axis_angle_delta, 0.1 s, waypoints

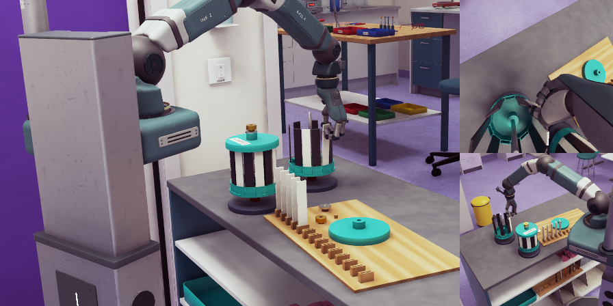R 698 -24 170, 14 59 -80, -19 -78 -60, 0, tips 18 49 120, 22 57 98, 4 60 103. Base. Camera -900 -1119 628, 71 65 -25, 66 -75 -6

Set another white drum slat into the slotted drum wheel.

position: -0.1 0.5 -1.0; gripper: 0.0; thumb: 0.0 0.6 -0.3; index: 0.0 -0.2 0.0; middle: 0.0 -0.1 0.0
base: 0.0 0.0 0.0
